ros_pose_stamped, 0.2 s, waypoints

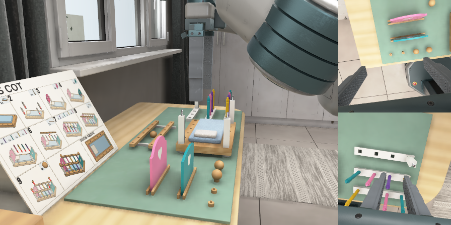R 558 -433 179, -1 1 -100, 1 -100 -1, 38. L 439 353 264, 0 0 -100, 0 -100 0, 128. Base. Camera 343 985 374, 25 -94 -24, -97 -25 0
right_pose: {position: {x: 0.5575, y: -0.4329, z: 0.1792}, orientation: {x: -1.000, y: -0.003, z: 0.005, w: 0.006}}
right_gripper: {position: 0.0383}
left_pose: {position: {x: 0.4385, y: 0.3527, z: 0.2641}, orientation: {x: 1.000, y: 0.000, z: -0.001, w: 0.001}}
left_gripper: {position: 0.1280}
base: {forward: 0.0000, left: 0.0000, turn_left: 0.000}

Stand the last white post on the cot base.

right_pose: {position: {x: 0.5844, y: -0.4772, z: 0.1650}, orientation: {x: -1.000, y: -0.001, z: -0.001, w: -0.001}}
right_gripper: {position: 0.0413}
left_pose: {position: {x: 0.4384, y: 0.3530, z: 0.2640}, orientation: {x: 1.000, y: 0.000, z: 0.000, w: 0.000}}
base: {forward: 0.0004, left: 0.0009, turn_left: 0.000}
